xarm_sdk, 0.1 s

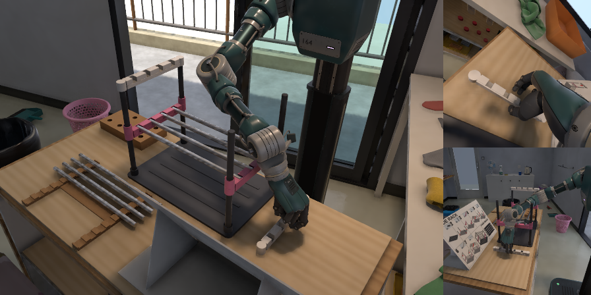R 503 177 824, 0 -16 -99, 0 99 -16, 33, tips 15 22 125, 24 71 126, 6 71 125, -10 40 66, -22 39 59. Base. Camera 1159 465 1536, -65 -50 -58, -62 79 2
arm.set_servo_cartesian([503.0, 176.9, 824.3, -171.1, -0.1, 179.9])
arm.set_gripper_position(296)
arm.move_thumb(14.9, 22.5, 124.5)
arm.move_index(24.3, 71.3, 125.6)
arm.move_middle(6.3, 70.5, 125.5)
arm.move_ring(-9.8, 40.3, 65.7)
arm.move_little(-21.5, 38.7, 59.2)
base.move(0.0, 0.0, 0.0)

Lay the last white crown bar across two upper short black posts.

arm.set_servo_cartesian([503.3, 175.6, 817.6, -171.1, -0.1, 179.9])
arm.set_gripper_position(299)
arm.move_thumb(15.0, 22.5, 124.5)
arm.move_ring(-9.8, 40.3, 65.2)
arm.move_little(-21.3, 38.7, 59.3)
base.move(-0.1, -0.2, 0.0)
